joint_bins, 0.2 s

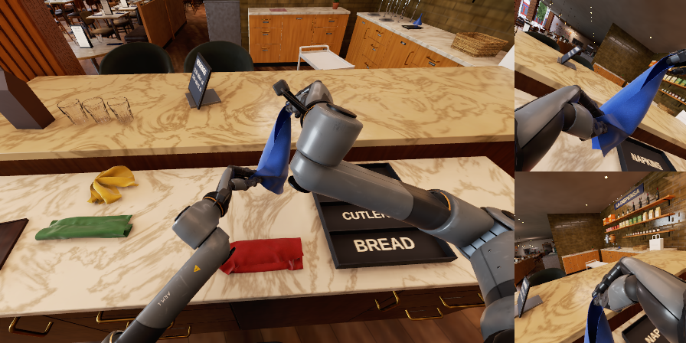R joints 42 52 -43 135 0 -91 122, 582 -110 400, 71 38 -59, 64 -70 31, 0, tips 14 41 124, 24 48 124, 6 50 126, -13 48 121. L joints -1 20 -40 123 -12 -35 101, 522 -23 213, 35 -87 -35, -94 -34 -8, 0, tips 17 -41 124, 24 -52 125, 6 -50 126, -13 -48 121. Torso joints 808. Base. Head -3 46. Camera 131 -4 644, 69 -4 -72, -5 -100 0

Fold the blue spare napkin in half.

130 119 128 125 129 111 138 0 128 128 128 128 128 128 128 128 128 128 128 128 135 138 127 134 134 115 126 0 128 128 128 128 128 128 128 128 128 128 128 128 128 128 128 128 128 128
